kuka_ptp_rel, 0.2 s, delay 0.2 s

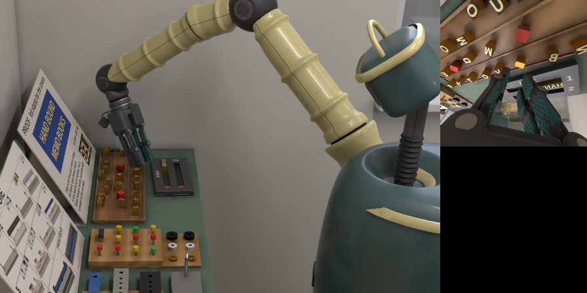R joints 139 17 -10 85 -2 -79 9, 712 -437 69, -42 20 -88, -43 -90 0, 24. Torso joints 443. Base. Camera 214 1326 997, 14 -89 -43, -98 -18 5

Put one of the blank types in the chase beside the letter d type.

PTP_REL {A1 -0.55, A2 0.09, A3 0.07, A4 0.18, A5 0.02, A6 0.73, A7 -0.06}
